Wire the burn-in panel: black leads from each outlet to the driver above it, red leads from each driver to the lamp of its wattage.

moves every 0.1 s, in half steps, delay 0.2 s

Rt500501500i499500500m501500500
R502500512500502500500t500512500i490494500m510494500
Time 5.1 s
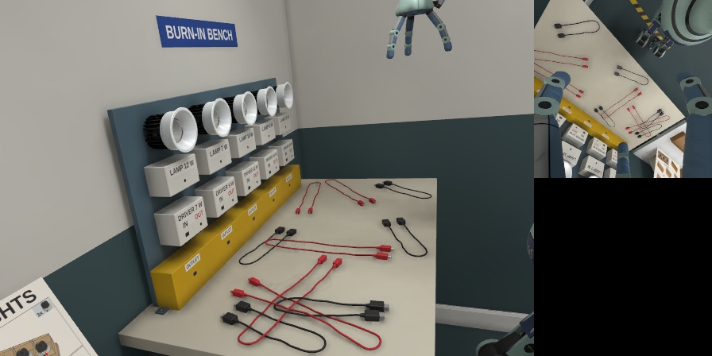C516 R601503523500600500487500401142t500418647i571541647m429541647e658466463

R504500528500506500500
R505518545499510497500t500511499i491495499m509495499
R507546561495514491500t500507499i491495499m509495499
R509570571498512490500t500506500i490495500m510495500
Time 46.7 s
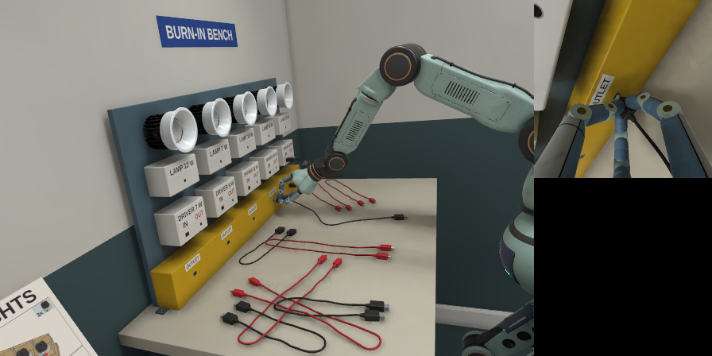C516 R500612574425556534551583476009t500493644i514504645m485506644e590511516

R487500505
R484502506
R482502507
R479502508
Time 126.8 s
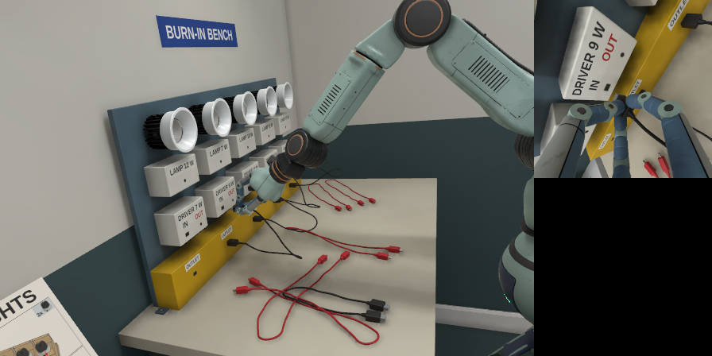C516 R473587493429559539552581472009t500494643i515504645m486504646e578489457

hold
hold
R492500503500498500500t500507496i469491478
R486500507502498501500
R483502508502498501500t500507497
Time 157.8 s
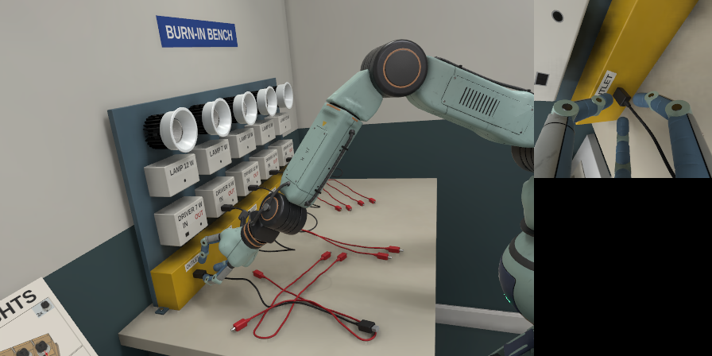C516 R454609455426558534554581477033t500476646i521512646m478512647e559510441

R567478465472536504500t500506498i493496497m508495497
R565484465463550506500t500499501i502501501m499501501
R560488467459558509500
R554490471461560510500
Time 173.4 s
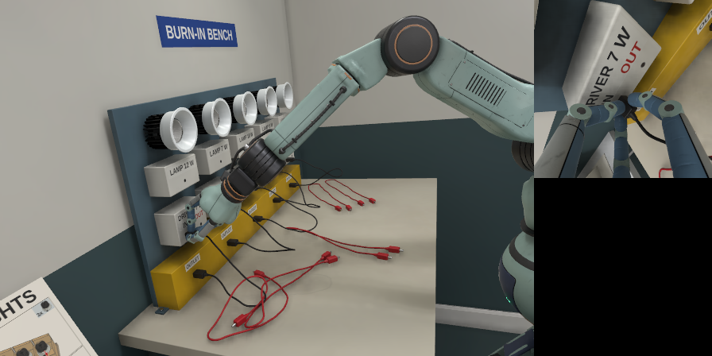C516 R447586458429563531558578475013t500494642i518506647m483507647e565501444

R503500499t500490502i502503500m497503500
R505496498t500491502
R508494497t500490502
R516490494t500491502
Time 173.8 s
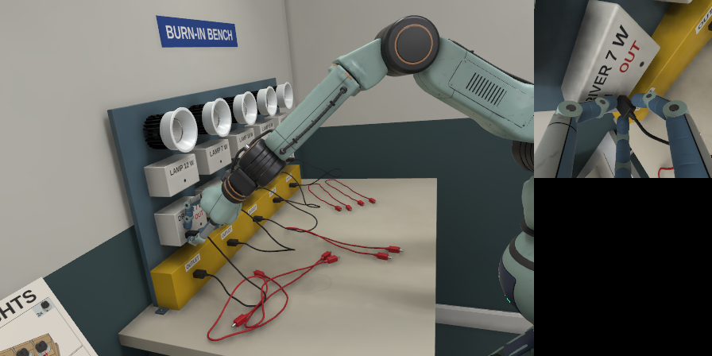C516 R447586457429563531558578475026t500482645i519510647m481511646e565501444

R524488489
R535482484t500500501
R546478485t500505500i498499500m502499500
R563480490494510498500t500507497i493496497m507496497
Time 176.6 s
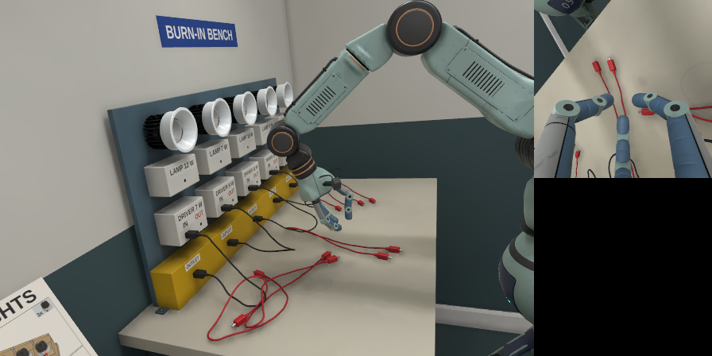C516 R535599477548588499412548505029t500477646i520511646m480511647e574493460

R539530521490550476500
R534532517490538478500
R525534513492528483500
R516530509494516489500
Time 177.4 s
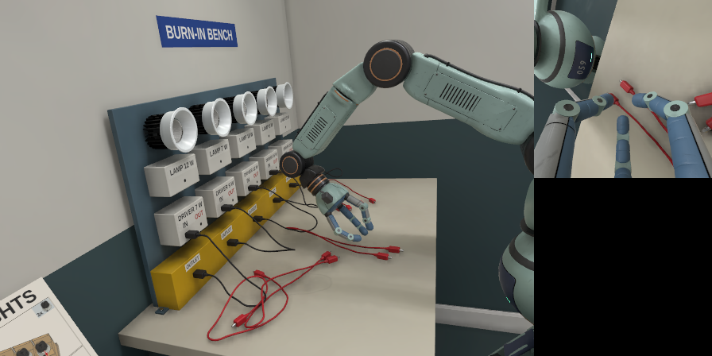C516 R549611482558569457444572541029t500477646i520511646m480511647e569509478

hold
R515504485
R532508470
R541510465500502500500
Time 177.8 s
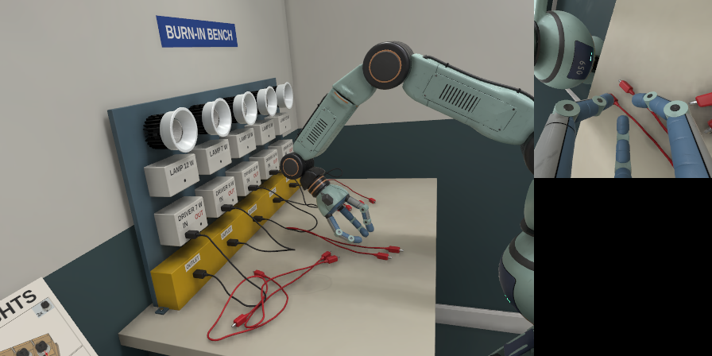C516 R549611482558569457444572542029t500477646i520511646m480511647e569509479

R537512468
R521520481
R507530494
R500532500
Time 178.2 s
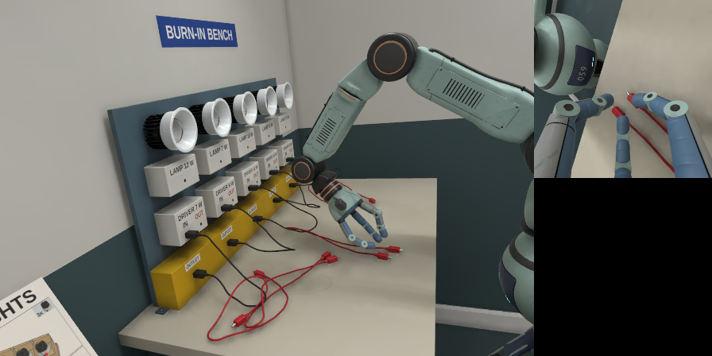C516 R557614475557569456445572542029t500477646i520511646m480511647e571504476

R500526500
R500518500
R500514500t500504500i496498500m505497500
R500510500
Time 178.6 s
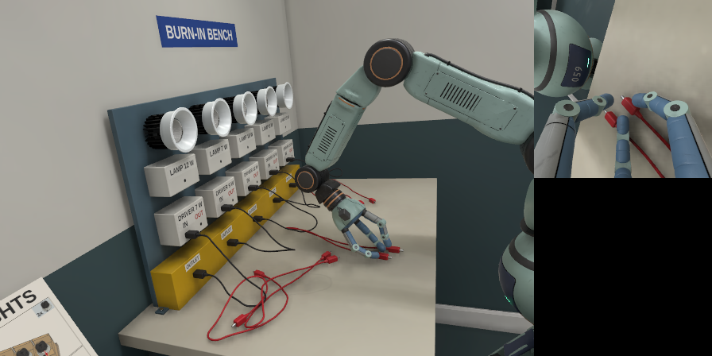C516 R558620474557569456445572542029t500477646i520511646m480511647e569508477

R500506500t500504500
R500506500t500504500i496498500m505497500
R500506500t500504500i496498500m505498500
R500508500t500504500m505498500
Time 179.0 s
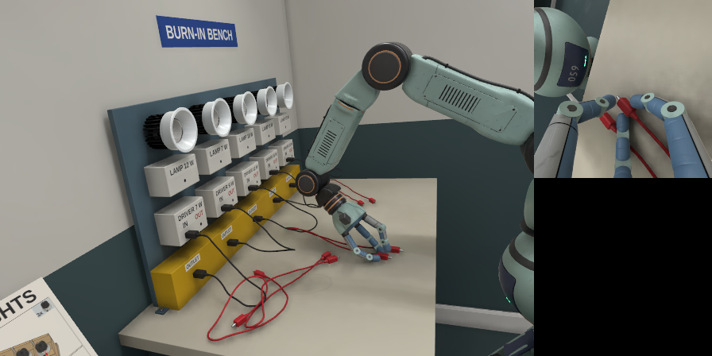C516 R558622474557569456445572542021t500481646i516509646m484509647e568509478

R500508500t500504500i501502500m501501500
R500508500t500504500
R501510498t500500499i498503500m503502499
Rt500508496i487497495m514496494
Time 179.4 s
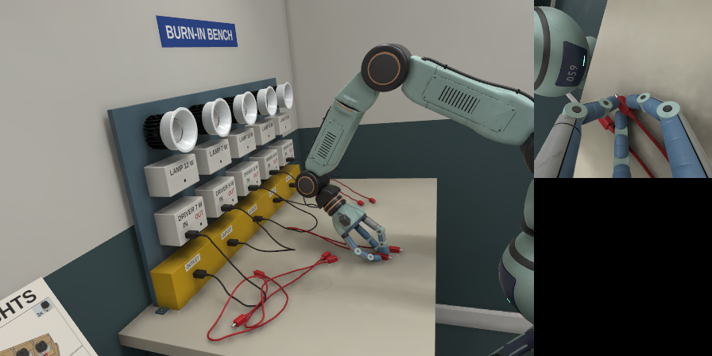C516 R558623475557569456445572542012t500486646i514505646m487504647e568510478

Rt500517490i477491488m524491486
Rt500523486i471489481m530488479
hold
R500498500m529489479
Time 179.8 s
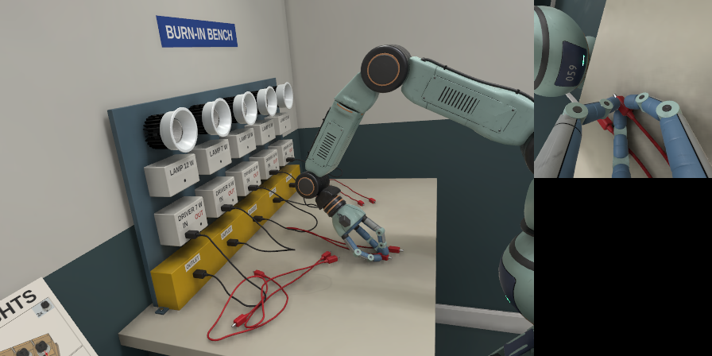C516 R558624474557569456445572542009t500487646i513503645m489502645e568510478

R500488500
R500472500t500517490i472489480m530488478
R500456500t500513492i471488479m530487477
R500446500
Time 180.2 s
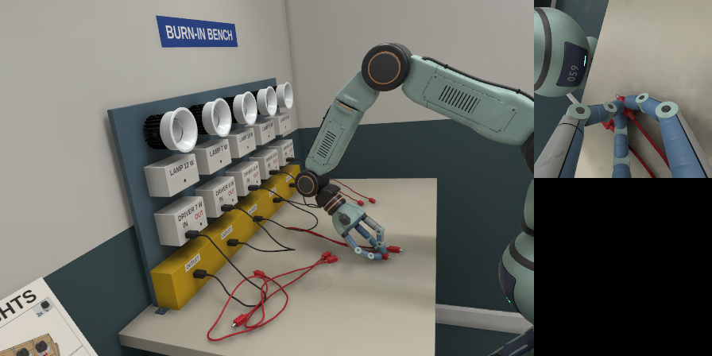C516 R558622474557569456445572542005t500493643i513504645m489503646e568510478

R500442500
R500462500t500512493i471488478m531487476
hold
R500500500
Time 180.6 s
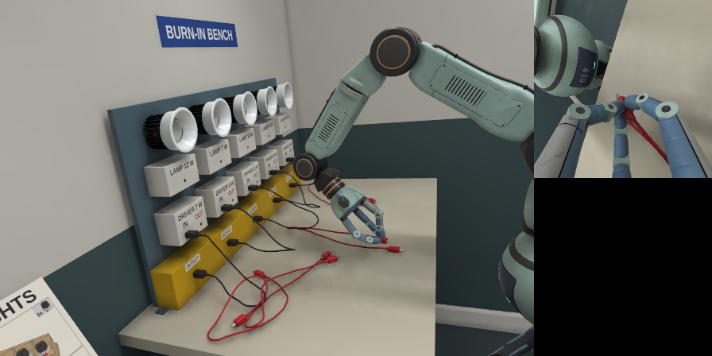C516 R558610474557570457444572542005t500494642i513504645m489503646e572502475

hold
Ri470489477m532488475
R495494502501502503500
R483478508505508509500
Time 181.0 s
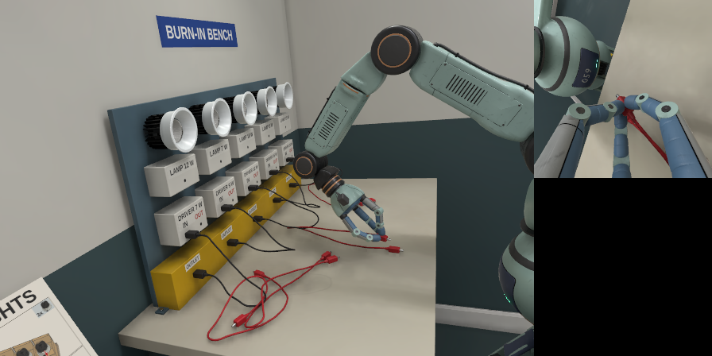C516 R558610474557569456445572542005t500494643i513504645m489503646e573501475

R473466512507518514500
R464464517506534518500t500511494i469489477
R459470520504550521500
R456474523504562521500
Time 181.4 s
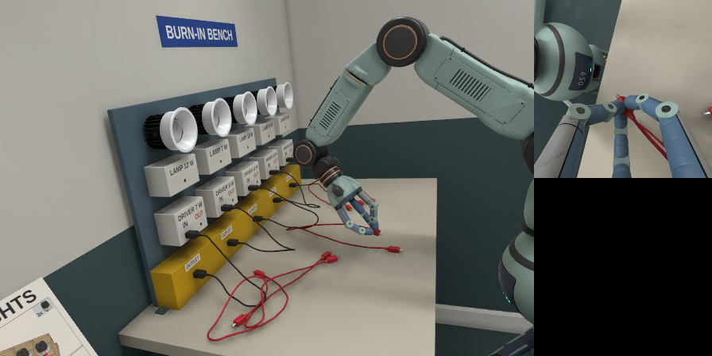C516 R553605476547575454444566550005t500494643i512504645m489503646e576498475

R456474523501566518500i469490477m533489475
R456476523498568514500
R454480522496572514500
R455482520493572510500t500510494i468490476
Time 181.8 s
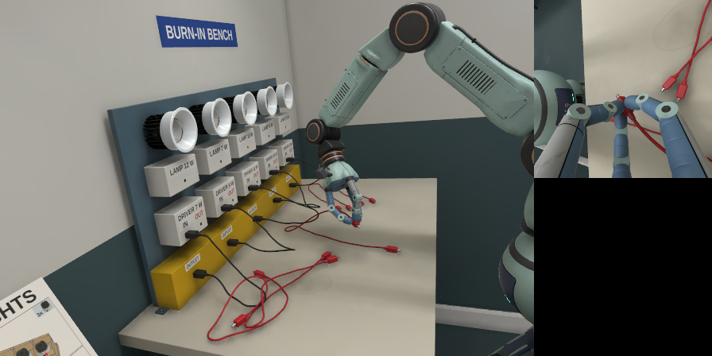C516 R543599481512581442465558573005t500494643i512504645m489503646e585491477

R455482520492572508500
R455484520491572507500
R452486521487570505500t500509495i469490477m533490475
R450486520485570505500
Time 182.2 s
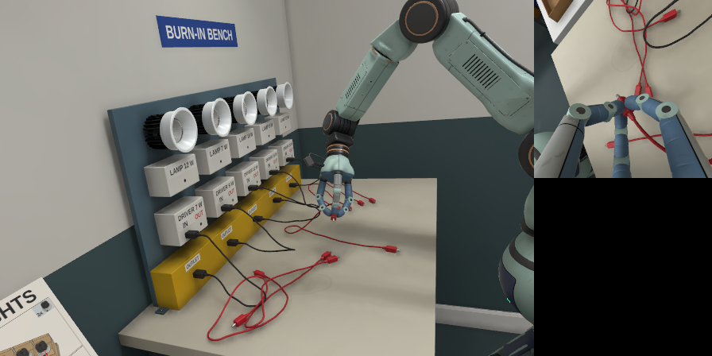C516 R531595485474578443503560580005t500494643i512504645m489503646e592487478

R450486520484572502500
R448486519482570501500
R446488520480568502500t500508496i468490476m534490474
R443488522478568501500
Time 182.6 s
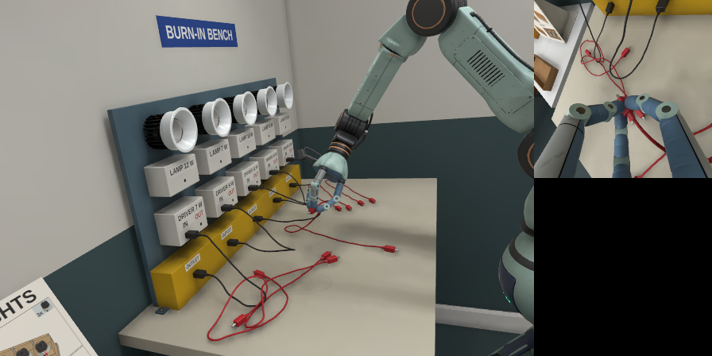C516 R520592490445571456541569560005t500494643i512504645m489503646e595483476

R441488521476568501500
R438488519473566502500
R435488520471566503500
R432490523468564504500t500507497
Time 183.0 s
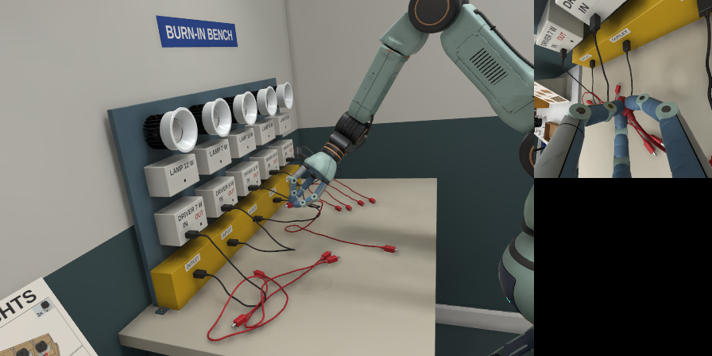C516 R507589496427565477561576520005t500493643i512504645m489503646e595482473

R429490524468562504500
R429492524470554505500
R435496520475544507500
R440500518482532507500
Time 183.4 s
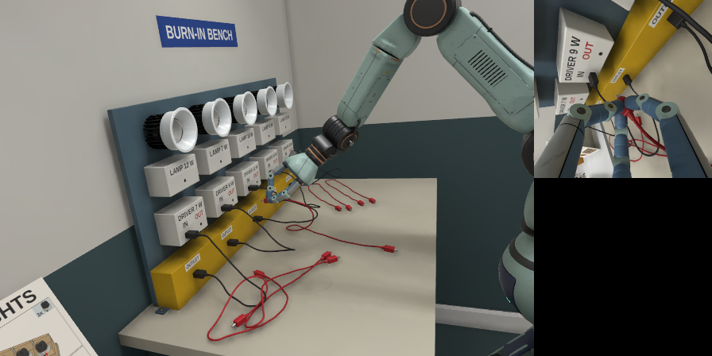C516 R492587502420560499558577473005t500493643i512504645m489503646e591484471

R450500516489518506500
R464502513496508505500t500506497m534491473
R477504508
hold
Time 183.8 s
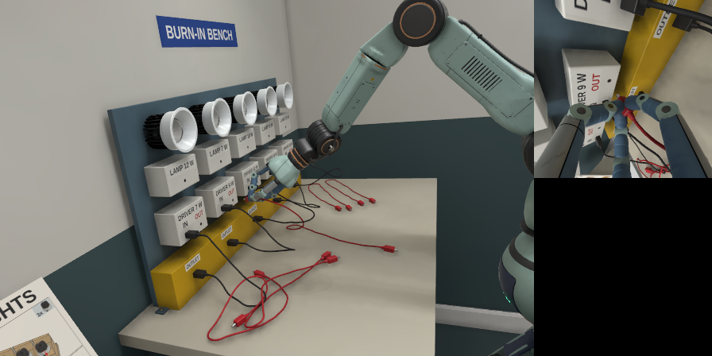C516 R480586507418557508547575453005t500493643i512504645m489503646e585488471

hold
Rt500505498i467491475m535491473
hold
hold
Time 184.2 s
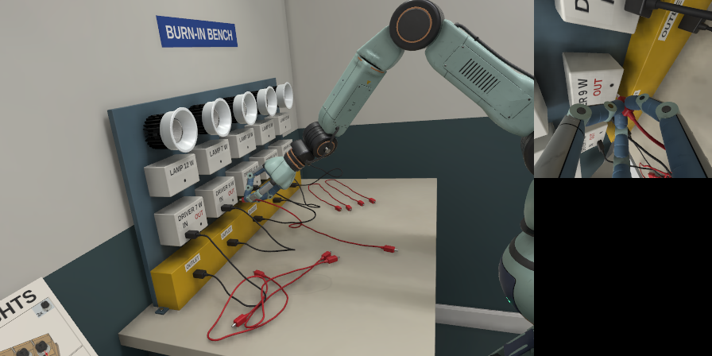C516 R478587508418556509547575453005t500493643i512504645m489503646e583490472

R497500501
R494500504502500501500
R490502504t500504498
R487504505504500502500
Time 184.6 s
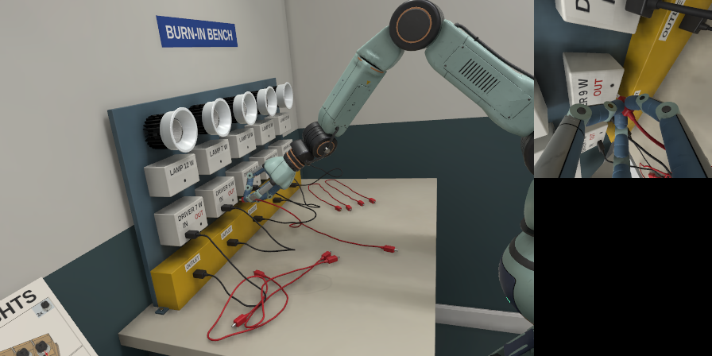C516 R477587508418556509547575453005t500493644i512504645m489503646e583490472

R484502506
R486500507m535491472
R489502506
R490500504i467491474
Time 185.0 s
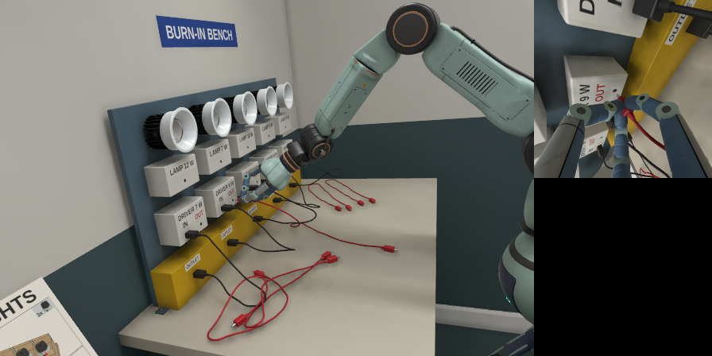C516 R474587509417555510546576455005t500493644i512504645m489503646e581492472

R488500503m536492472
R490500504i466491474
R490500504t500503499
R485502505
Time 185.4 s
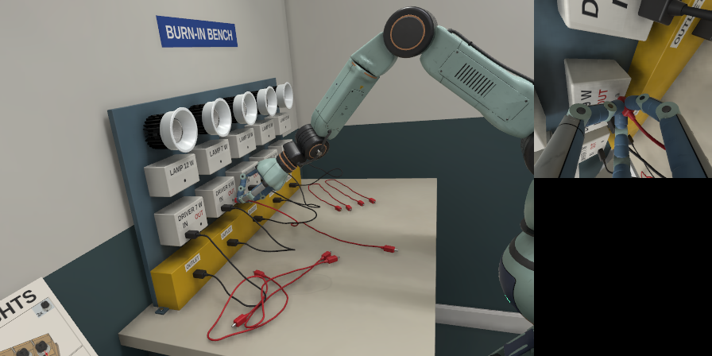C516 R472587510417556510546576455005t500493643i512505645m489504646e580493473

R482502506
R482504507
R480504507
R482504506
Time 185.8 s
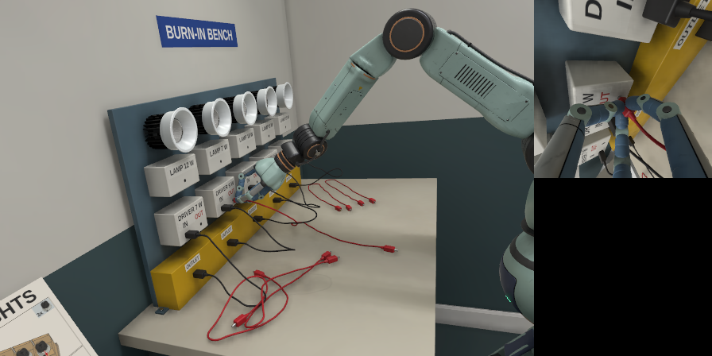C516 R471587511417556510546576455005t500494643i512506645m489505646e579494473

Rt500514490i473485480m529485477
Rm529485478
hold
Rt500512492i472486480
R496504500m530486477
R503502497t500509494i478489486m523489484
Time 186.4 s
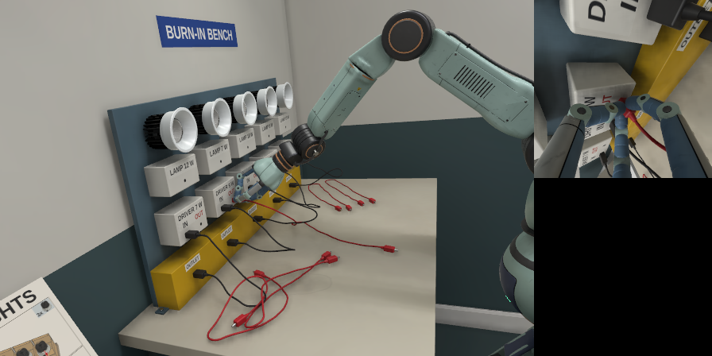C516 R470587511417556510546576455004t500496642i512505645m489504646e578495474

R505502498t500503498i492496496m509497496
Rt500499500i500501500m499501500
Rt500499500i502502500m498502500
Ri501502500
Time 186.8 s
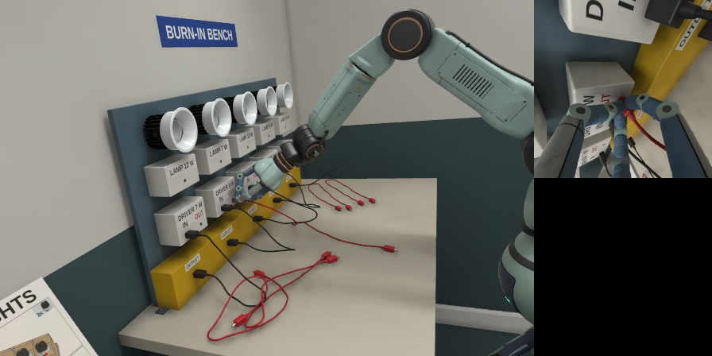C516 R471587511417555510546577455006t500494642i513504645m488503646e579494473

Rt500500499
Rt500495500i504504500m495505500
R505498498t500489502i506506500m494507500
R510496498t500486504i505505501
R519492497t500491503i502502501m498503500
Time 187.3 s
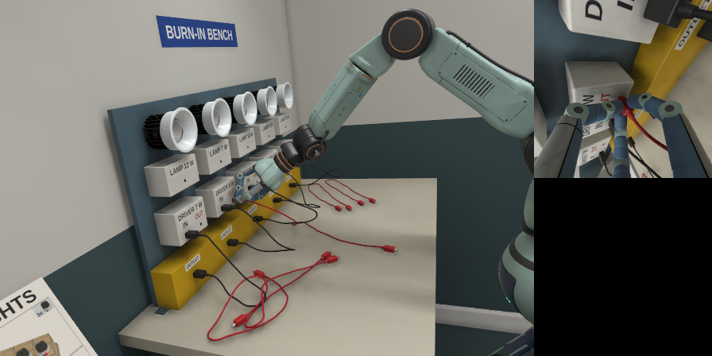C516 R471587511417555510546577455011t500491642i515507645m485505646e579494473

R528488495t500496502
R538482492t500499501
R548480490502500501500t500499501m500501501
R561482485507492499500
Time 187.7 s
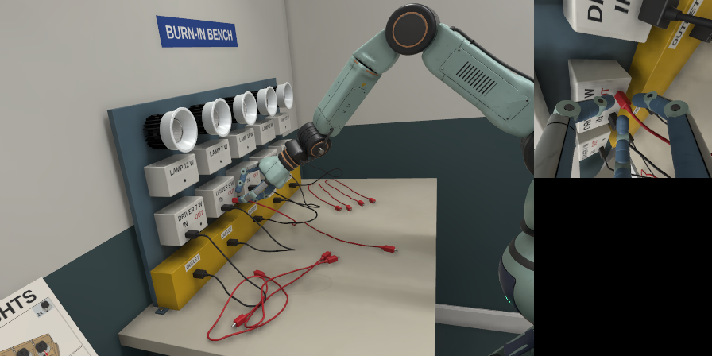C516 R475586510417555510546577455028t500479646i520511646m481510646e582491472

R571486480513480495500t500499500
R578496481523464492500i500501500
R579508482532450492500
R574514484535442493500
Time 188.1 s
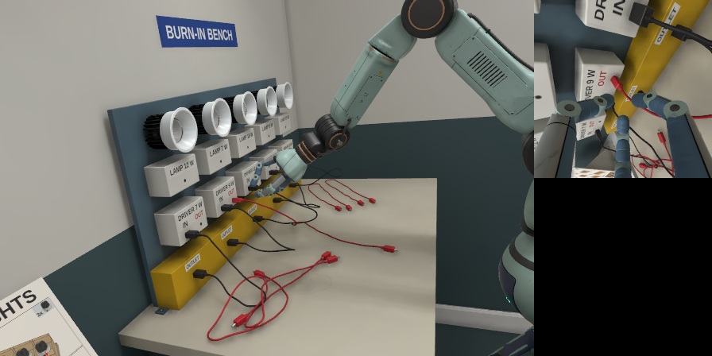C516 R488582507417556507550578462029t500478647i519511646m481511647e590484470

R568514488533440494500
R566516489530438495500
R563518490529436497500
R559518490528436496500
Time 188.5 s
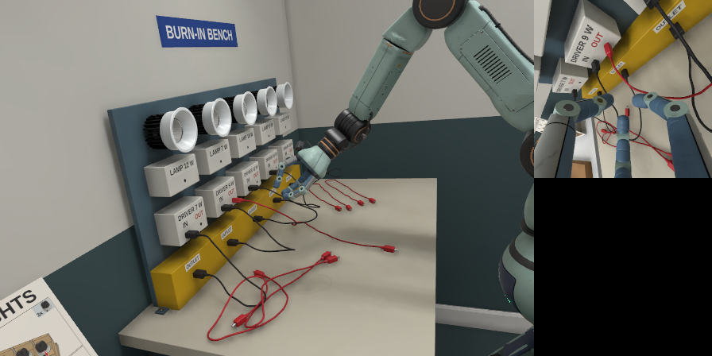C516 R504584502421560489560580505029t500477647i519512646m481511647e597480471

R556520491526436496500
R553520492523434497500
R551518493519434497500
R550520495518434494500
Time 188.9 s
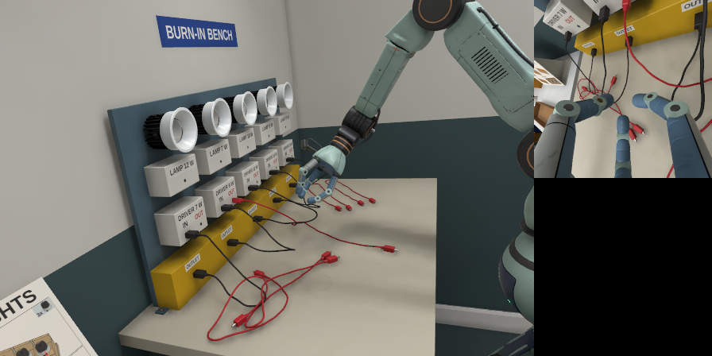C516 R518587499433566467549573548029t500477647i519512646m481511647e598481476

R548520494518432494500
R544520493516432494500
R544520493512432492500
R543522492510432491500
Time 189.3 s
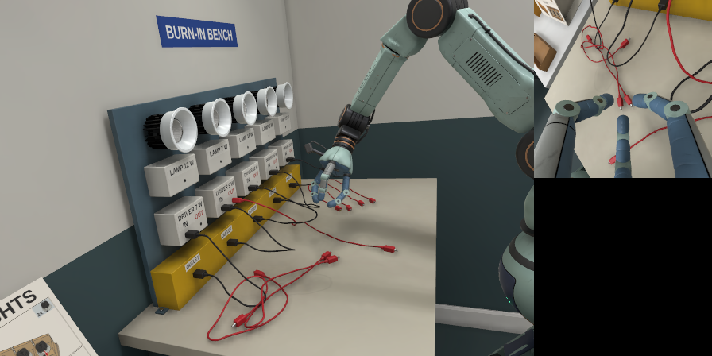C516 R529591497456574449519563575029t500477647i519512646m481511647e596485481

R541522491508432491500
R541524491505432487500
R538526492504434484500
R538528492503434484500
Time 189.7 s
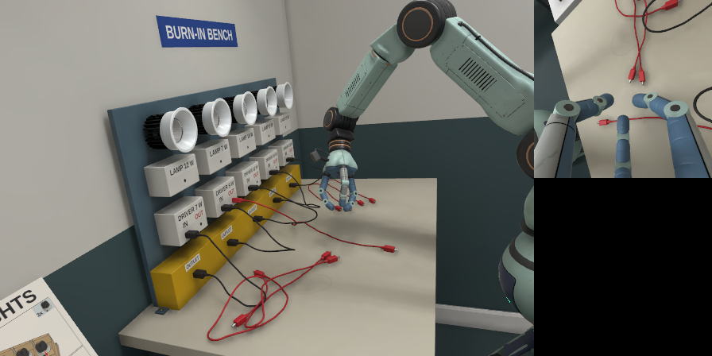C516 R540596494489580440482557580029t500477647i519512646m481511647e591489483

R538530492500436480500
R534532493498442480500
R529534493496450479500
R526534494495460481500
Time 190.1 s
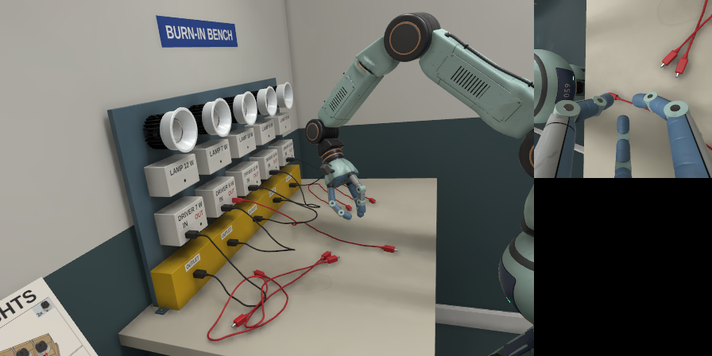C516 R549602493527579445453561564029t500477647i519512646m481511647e583496483

R519534495495472485500
R512530497496484490500
R505524498499494493500
R503514499
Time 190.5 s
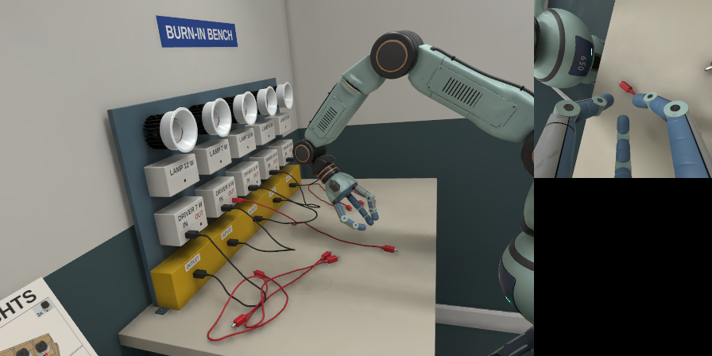C516 R556609491553572454445570546029t500477647i519512646m481511647e575505483

hold
hold
R514506487
R529514473500502500500
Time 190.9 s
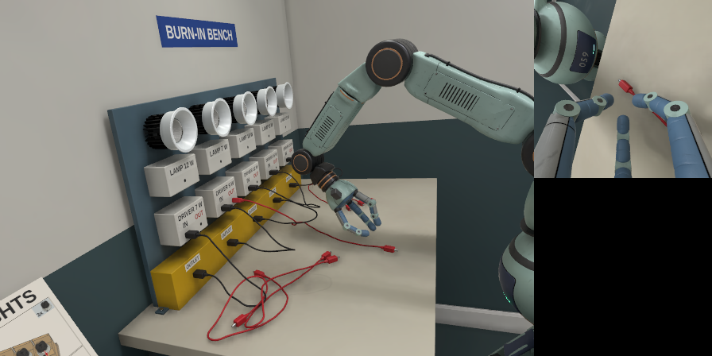C516 R557612491556570455446572544029t500477647i519512646m481511647e573508484

R534516467
R530518469
R520524478
R511528489
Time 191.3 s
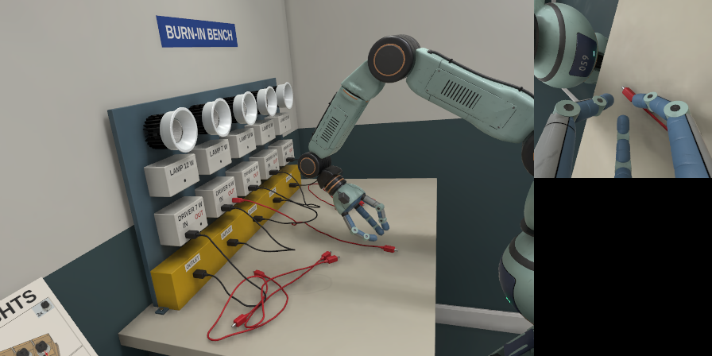C516 R561614487556570455446572544029t500477647i519512646m481511647e574505482

R504526495
R501520498
R500514500
R499508502t500505500i497498500m505497499
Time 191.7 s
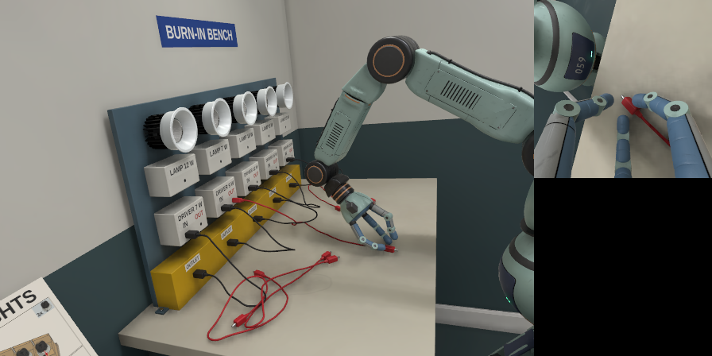C516 R565620483556570455446572544029t500477647i519512646m481511647e573506482

R499506502
R500506500t500505500i496498500m505497500
R500506500t500505500i496498500m504497500
R500508500t500505500m504498500
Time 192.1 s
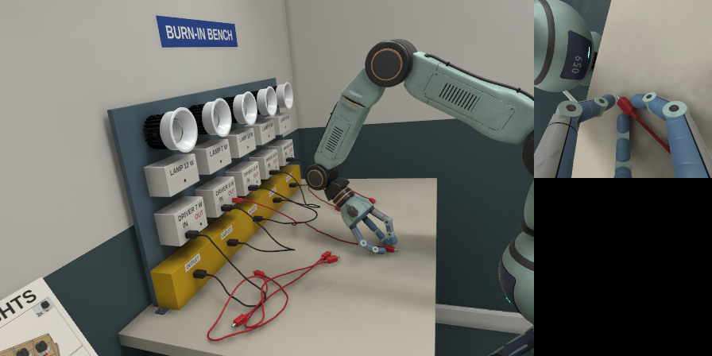C516 R565622483556570455446572544023t500481647i518510646m484510646e572508483

R500508500t500505500i497499501m504498500
R501508498t500505500i501503501m500502500
R503510499t500505497i492499497m508498496
R503512499t500514491i482493489m519492488
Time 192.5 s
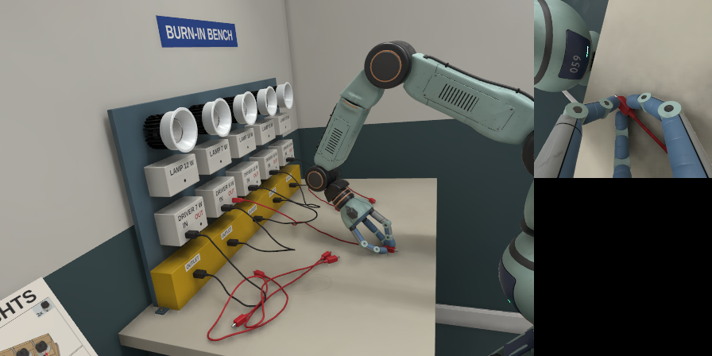C516 R564623483556570455446572544013t500487647i515505646m487505646e572509483

Rt500522485i472489481m528488480
hold
hold
hold
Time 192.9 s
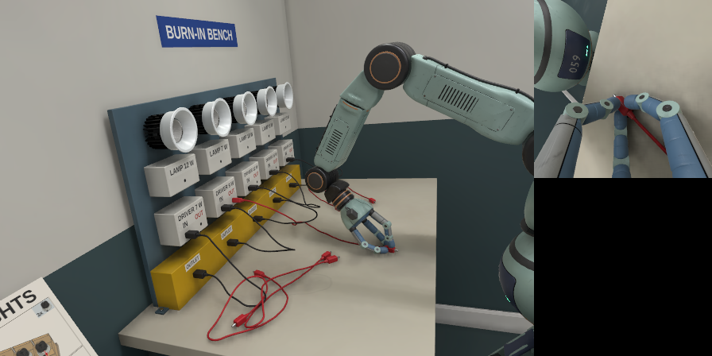C516 R565624483556569454447572544009t500487645i513503644m489502644e571509483

R501500498
R501490498
R500474500t500518489m527489481
R500456500t500514492i473489481m528488480
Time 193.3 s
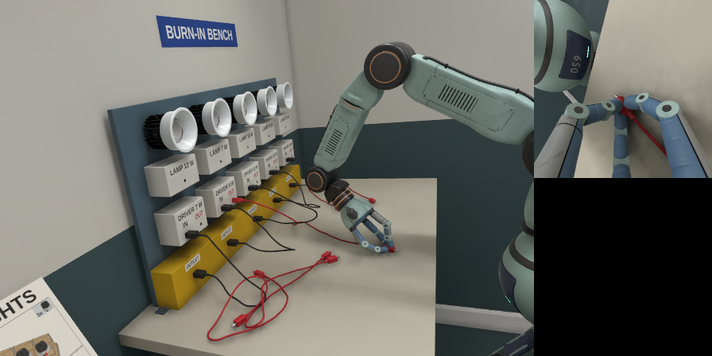C516 R565623483556569454447572544006t500492643i513503644m489503645e571509483

R500444500
R500442500t500512493i472488480m528487479
R500464500
R500488500i472489480m529488478
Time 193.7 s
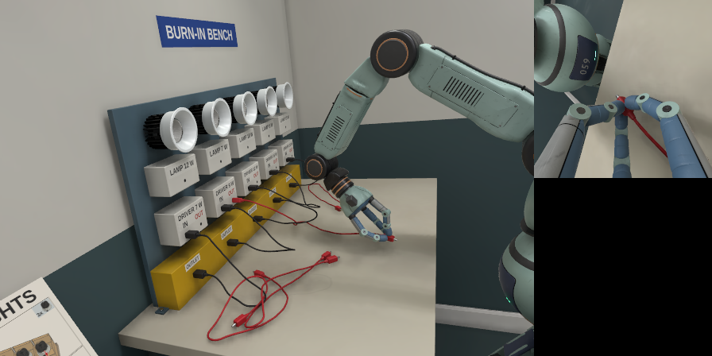C516 R565613483555570455446571545005t500494643i513504645m489504645e575503481

hold
R500500500
hold
R498494504501498503500
R493476517505494509500t500511493i471489479m530488477
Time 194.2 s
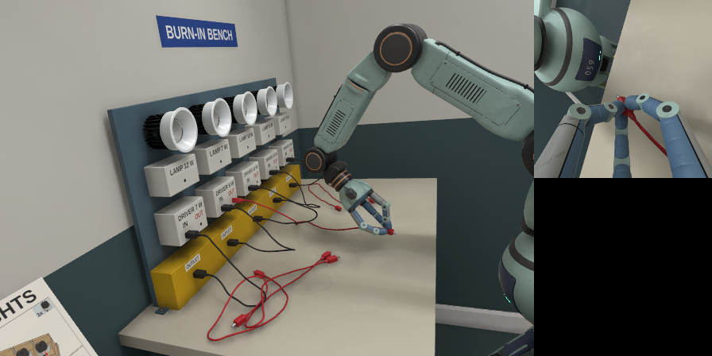C516 R565610483556570455446572544005t500494643i513504645m489504645e577500480

R486462529512486514500
R481458535516468518500
R477458540518452519500
R475458544521440518500t500511494i470490479m530489477
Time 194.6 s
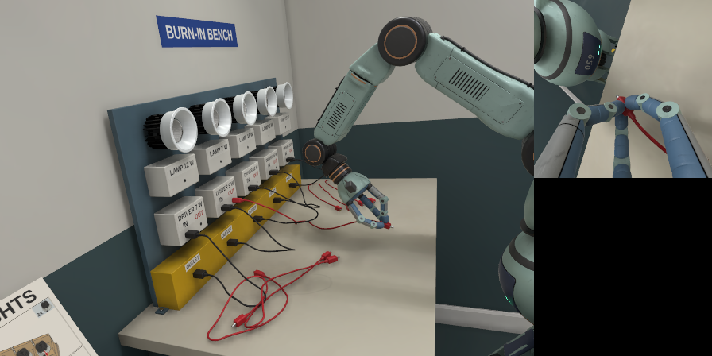C516 R563606487554575461440566544005t500494642i513504645m489504645e579496478

R474462546522434516500
R474464546519430510500
R474466546519430506500
R473468547519428501500
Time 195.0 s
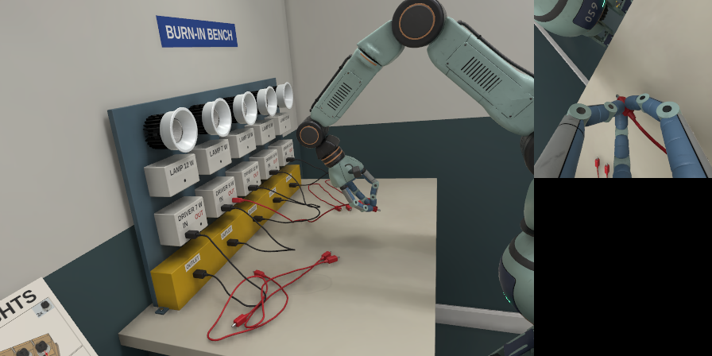C516 R558597497552585495417552522005t500494643i512504645m489504645e584488469

R475470548519428497500t500510494i470490478m531489476
R473470547518428493500
R473470547517430490500
R473472547519430486500
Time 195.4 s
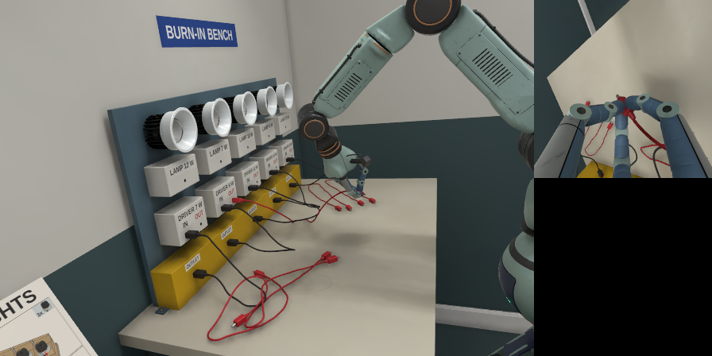C516 R552590509543584533415550483005t500494643i512505645m489504645e588483463

R474472550519430482500t500509495i469490477m532489475
R474474550518430479500
R474472552518432477500
R473472554520434474500
